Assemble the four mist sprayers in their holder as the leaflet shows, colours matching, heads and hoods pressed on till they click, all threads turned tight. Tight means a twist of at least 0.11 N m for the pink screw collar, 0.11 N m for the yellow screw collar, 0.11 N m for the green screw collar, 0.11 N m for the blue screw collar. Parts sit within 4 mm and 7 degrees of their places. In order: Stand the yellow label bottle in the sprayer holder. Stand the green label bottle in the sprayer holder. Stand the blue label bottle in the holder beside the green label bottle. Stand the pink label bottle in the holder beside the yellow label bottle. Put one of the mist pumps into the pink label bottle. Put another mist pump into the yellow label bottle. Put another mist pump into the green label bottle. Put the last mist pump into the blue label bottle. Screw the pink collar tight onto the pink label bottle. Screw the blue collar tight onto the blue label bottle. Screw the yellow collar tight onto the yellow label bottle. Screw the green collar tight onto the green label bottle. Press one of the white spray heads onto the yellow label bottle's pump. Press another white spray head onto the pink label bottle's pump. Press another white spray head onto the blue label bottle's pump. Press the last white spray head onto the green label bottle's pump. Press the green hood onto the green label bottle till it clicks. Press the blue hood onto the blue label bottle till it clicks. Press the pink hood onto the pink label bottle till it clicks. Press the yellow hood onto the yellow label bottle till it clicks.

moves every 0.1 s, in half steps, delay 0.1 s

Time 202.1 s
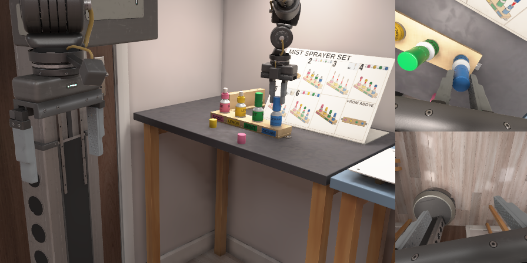C517 R456559393500600500449500414110e407452394 L569586611500600500584500445026e560485560

hold
L500500500
hold
hold
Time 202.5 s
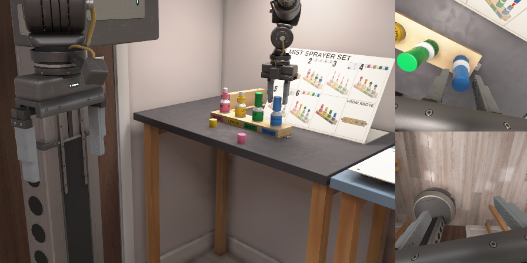C517 R457559393500600500449500414110e407452394 L569586611500600500584500445042e560484560

L500496500
L500478500
L500458500
L498444499
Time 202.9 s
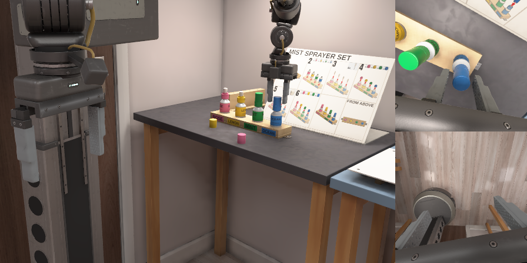C517 R457559393500600500449500414110e407452394 L569585611500600500584500445042e560483560

L494446498
L479472485
L459506468
L436540449
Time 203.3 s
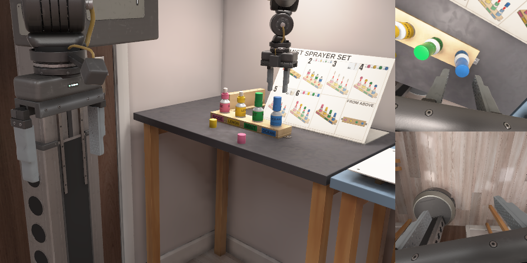C517 R456559393500600500449500414110e407452394 L568576610501600500584500445042e559476558

L422558437e474544444
L412572431
L412576431
L415578433
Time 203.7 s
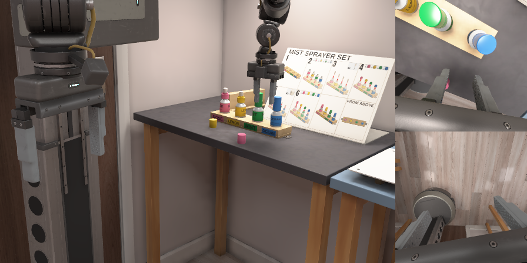C517 R457559393500600500449500414110e407452394 L554585599501600500584500445042e554484547

L426576443
L444566455
L465550473
L485528487
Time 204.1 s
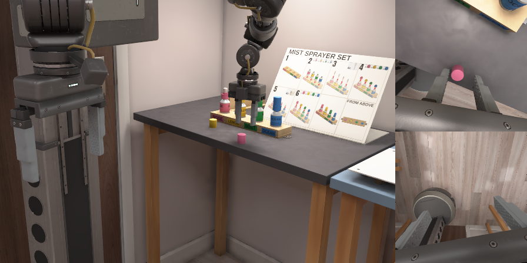C517 R456559393500600500449500414110e407452394 L540600588500600500584500445042e544499535

hold
hold
hold
L500500500
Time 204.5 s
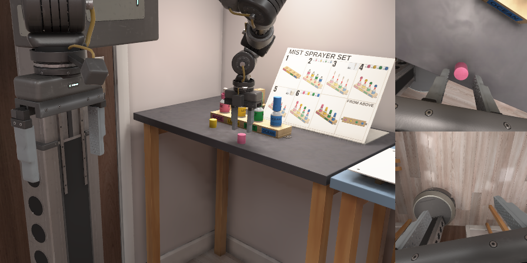C517 R457559393500600500449500414110e407452394 L538603586501600500584500445042e542502533

L500510500
L500526500499500502500
L500540500
L500544500
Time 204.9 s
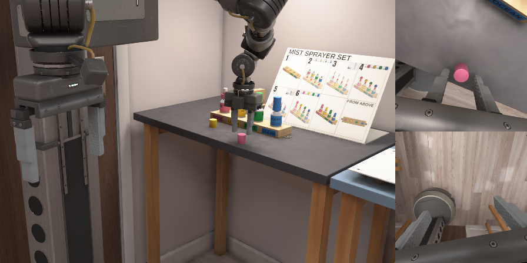C517 R456559393500600500449500414110e407452394 L538606586500600500584500445042e542504533

L500534500500500500460
L499518502501500498460
L500504500501500498462
hold
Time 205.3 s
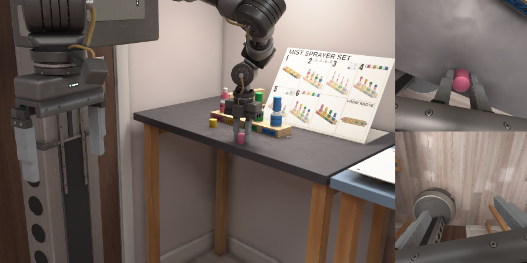C517 R457559393500600500449500414110e407452394 L538612586500600500584500445026e540509534

hold
hold
L500488506e511484509
L498466512
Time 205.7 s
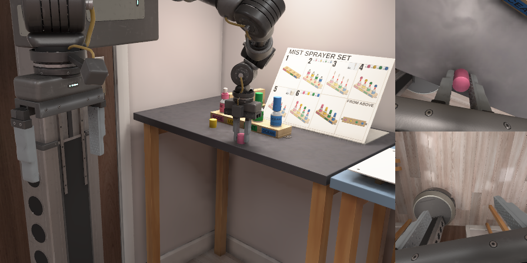C517 R457559393500600500449500414110e407452394 L538612586500600500584500445026e540509533

L495446540
L488438579
L484436615
L482438634499500502500
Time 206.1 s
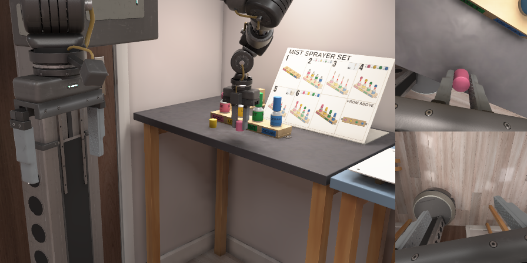C517 R456559393500600500449500414110e407452394 L536602596500600501584500445026e547503540

L482438639
L481440638
L478438635e545442682
L478438635e530416685
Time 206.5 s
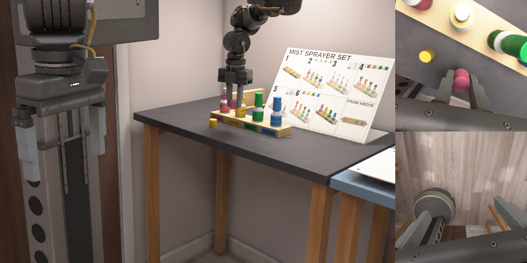C517 R457559393500600500449500414110e407452394 L533590622500600500584500445026e563497572

L479440631
L481444628
L484462606
L489488572
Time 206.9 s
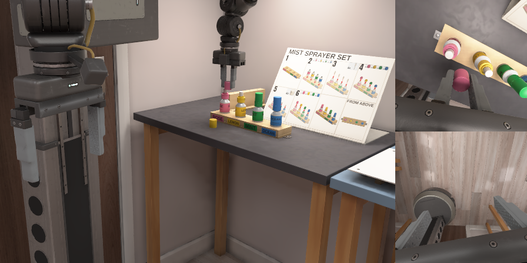C517 R456559393500600500449500414110e407452394 L529579647500600500584500445026e566483604

L495506540
L499508517
hold
hold
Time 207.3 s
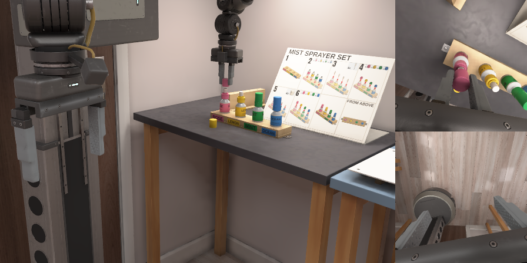C517 R457559393500600500449500414110e407452394 L528579654500600500584500445026e564483614

hold
hold
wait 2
L500500497
hold
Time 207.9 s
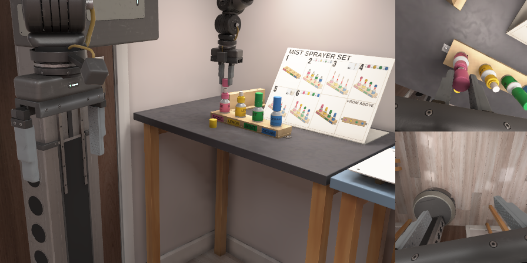C517 R457559393500600500449500414110e407452394 L528579654500600500584500445026e564483614

hold
hold
L499516502
L499532502
L499538502
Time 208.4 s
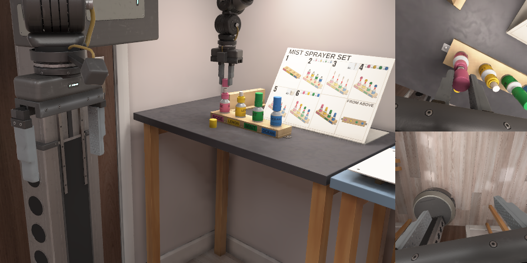C517 R457559393500600500449500414110e407452394 L528580654500600500584500445026e564484614

L500530503498500499500
L500518500
hold
hold
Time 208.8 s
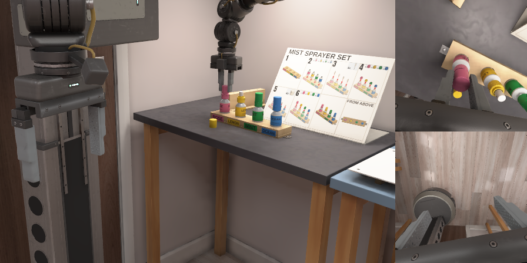C517 R457559393500600500449500414110e407452394 L528586654500600499584500445026e564488615

L500500500
hold
L502504501
L500512500
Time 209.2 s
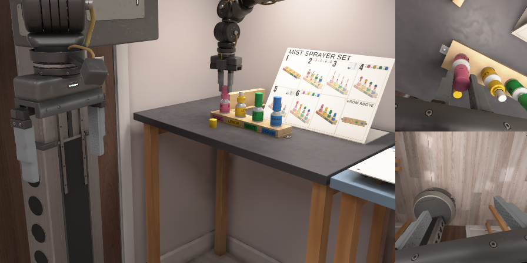C517 R457559393500600500449500414110e407452394 L528586654500600500584500445026e564488615

L500516500
hold
hold
hold
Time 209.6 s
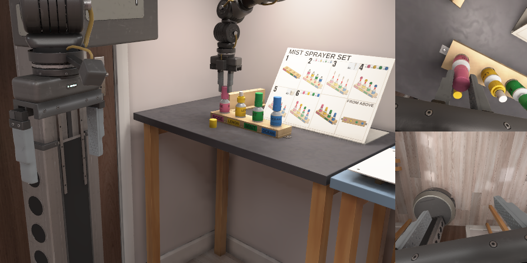C517 R456559393500600500449500414110e407452394 L527586654500600500584500445026e564489615

L502506501
L500500500500500500516
hold
L500500500
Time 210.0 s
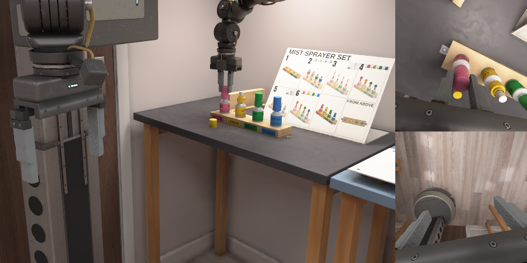C517 R456559393500600500449500414110e407452394 L528586654500600500584500445026e564489615

hold
L500494500
L500474500
L500454500
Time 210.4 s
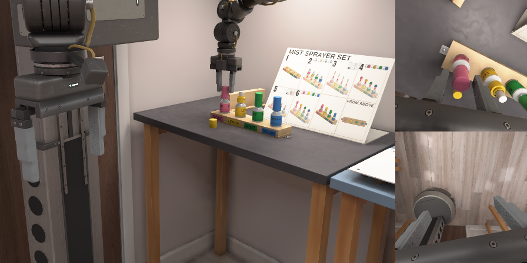C517 R457559393500600500449500414110e407452394 L528586654500600500584500445042e564489615

L498444496
L495450490e498446499
L486482470e500468494
L474518447
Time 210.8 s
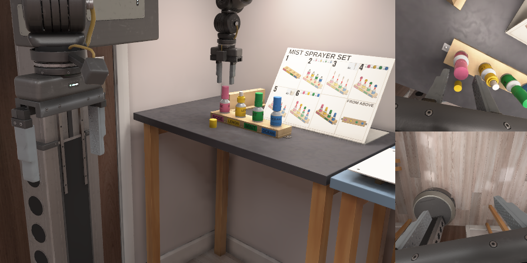C517 R457559393500600500449500414110e407452394 L527577654500600500584500445042e564481614

L465558424
L460580411
L458596413
L462598424
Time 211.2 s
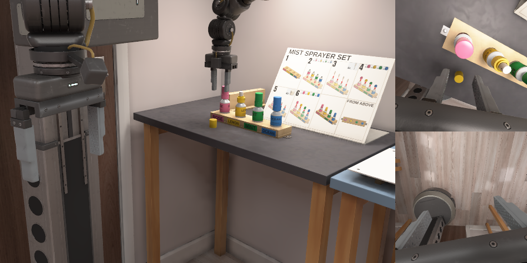C517 R457559393500600500449500414110e407452394 L521585641500600500584500445042e565487610

L474584450
L486564473
L495536490
hold
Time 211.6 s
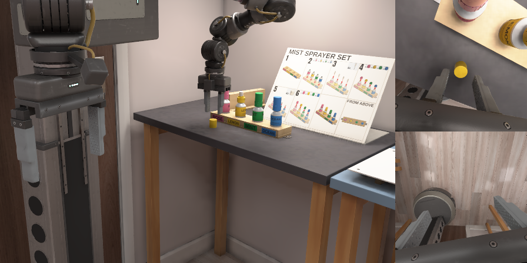C517 R457559393500600500449500414110e407452394 L516601630500600500584500445042e564504602

L502502501
hold
hold
hold
L500516500e494528482
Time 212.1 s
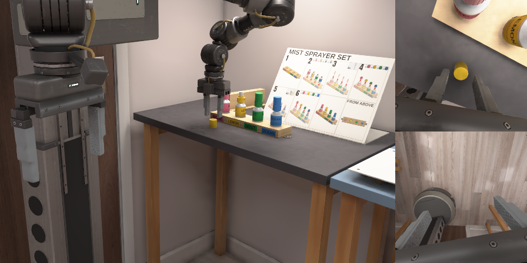C517 R457559393500600500449500414110e407452394 L516603630500600500584500445042e563506602

L500534500e487554466
L500544500e481564463
L500540500500500500460e483556467
L500526500500500500460e487536478
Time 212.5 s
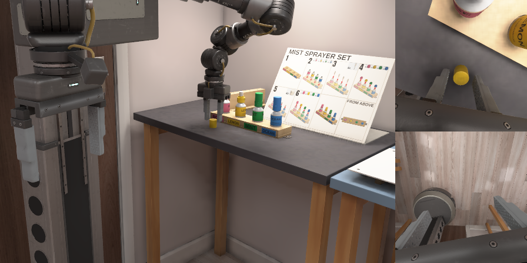C517 R457559393500600500449500414110e407452394 L516608630500600500584500445042e562514597

L498512499500500500460
L499502502500500500471
L499498502
L500482500
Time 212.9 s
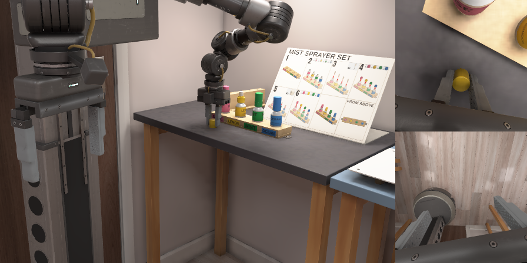C517 R457559393500600500449500414110e407452394 L516612630500600500584500445026e560519594

L503458500
L512428505
L524404509
L541394516
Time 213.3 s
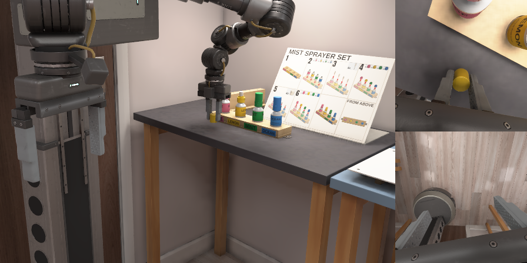C517 R457559393500600500449500414110e407452394 L517605630500600500584500445026e562512596

L559394523
L575402529e515360492
L582412533e504370485
L579436533e499406483
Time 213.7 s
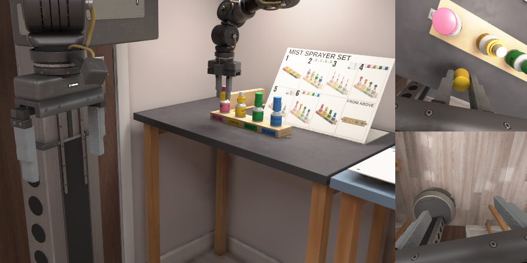C517 R457559393500600500449500414110e407452394 L527585634500600500584500445026e566489596

L571460531
L550494521
L528516513
L510520503
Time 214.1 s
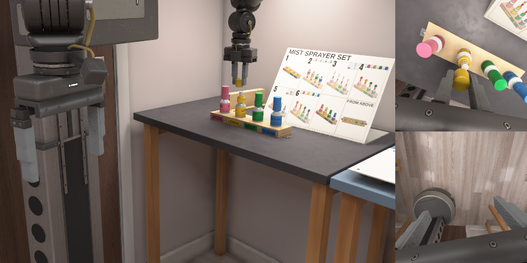C517 R456559393500600500449500414110e407452394 L540576639500600500584500445026e566477594

L503510503
L500502500
hold
hold
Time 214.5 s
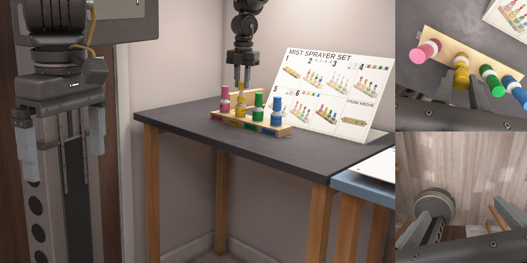C517 R457559393500600500449500414110e407452394 L541579640500600500584500445026e566479594

L500516500
L500532500
L500538500
L500530500
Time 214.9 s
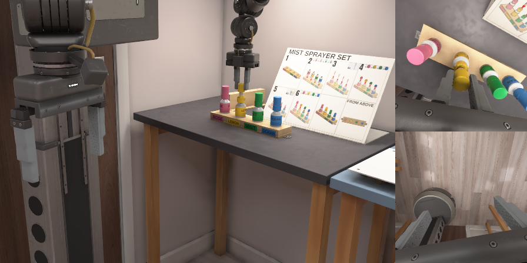C517 R457559393500600500449500414110e407452394 L541582640500600500584500445026e566482594

L500518500
hold
hold
hold
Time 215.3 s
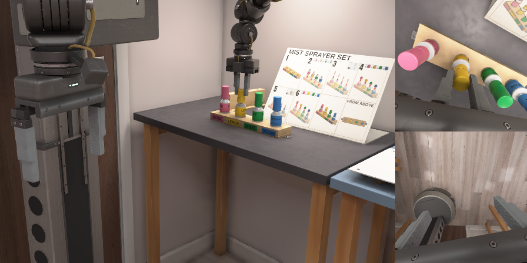C517 R457559393500600500449500414110e407452394 L541586640500600500584500445026e566485594

hold
L499510502
L499516502
L500516500
hold
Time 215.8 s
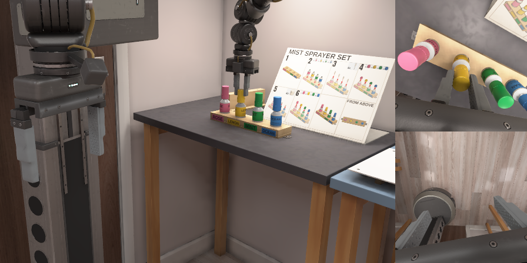C517 R456559393500600500449500414110e407452394 L541586640500600500584500445026e566486594

hold
hold
hold
L500508500
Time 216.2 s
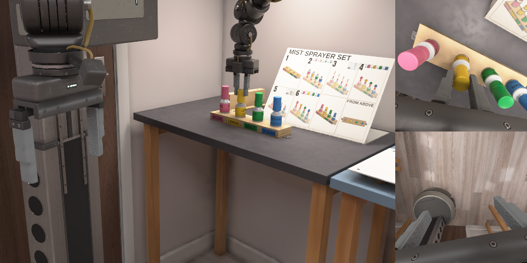C517 R456559393500600500449500414110e407452394 L541586640500600500584500445026e566486594

L500500500499500502516
hold
hold
L500498500
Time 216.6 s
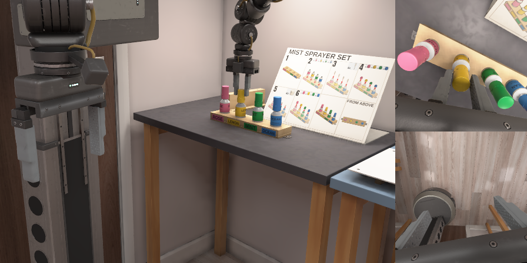C517 R457559393500600500449500414110e407452394 L541586640500600500584500445038e566486594

L498494499
L500478500
L500458500
L497426500
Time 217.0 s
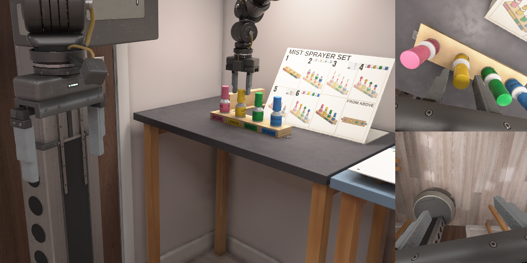C517 R457559393500600500449500414110e407452394 L541583640500600500584500445042e566484594

L493402496
L481396492
L468406486
L462434483
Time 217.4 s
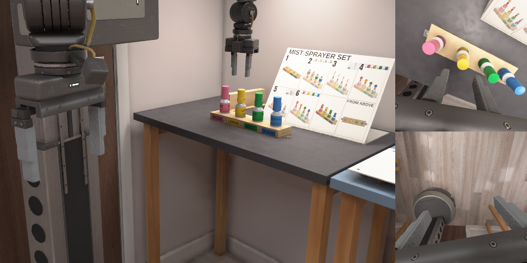C517 R457559393500600500449500414110e407452394 L539566639500600500584500445042e565470592

L463458485
L476482491
hold
hold
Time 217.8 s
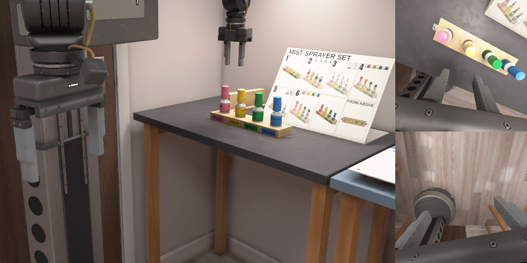C517 R456559393500600500449500414110e407452394 L533558636500600500584500445042e563461592

L500502500500500500500
hold
L500500500
hold
hold
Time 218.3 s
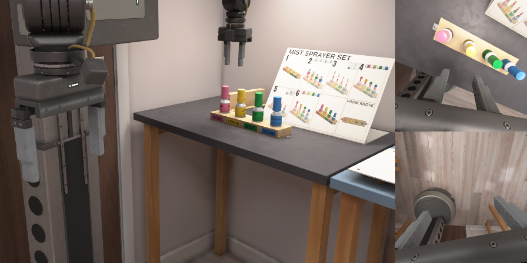C517 R457559393500600500449500414110e407452394 L533558636500600500584500445042e563462592

hold
hold
hold
hold
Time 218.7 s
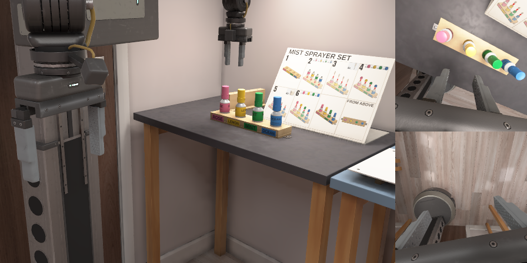C517 R457559393500600500449500414110e407452394 L533558636500600500584500445042e563461592

hold
hold
hold
hold
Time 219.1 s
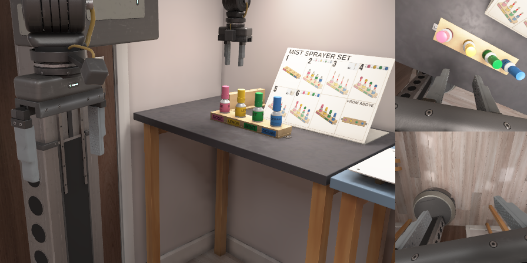C517 R457559393500600500449500414110e407452394 L533558636500600500584500445042e563461592

done
